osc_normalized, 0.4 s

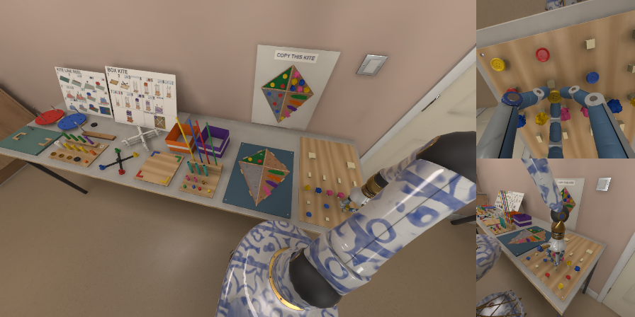R 394 -253 802, 0 0 -100, 66 75 0, 20, tips 0 -19 146, 14 8 147, -16 9 146. Base. Camera 12 169 1519, 58 15 -80, 25 -97 0

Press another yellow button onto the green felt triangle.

[0.251, 0.462, 0.055, 0.000, 0.000, 0.000, 0.93, 0.000, 0.000, 0.000, 0.000, 0.000, 0.000, 0.000, 0.000, 0.000, 0.000, 0.000, 0.000]
